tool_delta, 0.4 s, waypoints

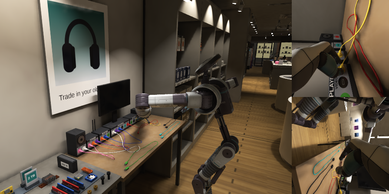R 422 697 2186, -75 66 -8, 0 -12 -99, 16, tips 21 33 153, 23 84 155, 9 54 92. L -79 777 2140, -67 60 44, -44 15 -88, 5, tips 17 -38 154, 25 -71 155, 9 -56 79. Base. Camera 835, 0 24 97, 100 -1 0

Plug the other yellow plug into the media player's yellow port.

R500500500500500500501t500500500i500500500m500500500 L501500500500500500503t501503499i499496499m500501501 B500500500
